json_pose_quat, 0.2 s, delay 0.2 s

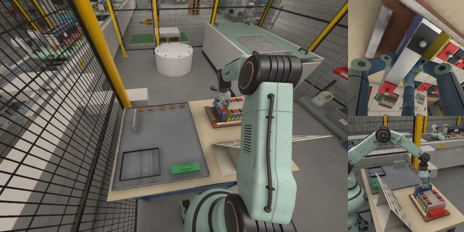R 568 -212 117, -1 -23 -97, 0 -97 23, 18, tips 0 -25 147, 6 11 141, -6 11 141. Base. Camera 45 199 705, 63 -9 -77, -14 -99 0
{"arm": {"position": [0.568, -0.212, 0.117], "rotation": [0.115, 0.993, 0.000, -0.006], "gripper": 0.018, "thumb": [0.000, -0.025, 0.147], "index": [0.006, 0.011, 0.141], "middle": [-0.006, 0.011, 0.141]}, "base": [0.000, 0.000, 0.000]}

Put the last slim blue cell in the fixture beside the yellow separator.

{"arm": {"position": [0.566, -0.223, 0.106], "rotation": [0.115, 0.993, 0.000, -0.007], "gripper": 0.003, "thumb": [0.000, 0.009, 0.128], "index": [-0.012, -0.010, 0.122], "middle": [0.012, -0.010, 0.122]}}
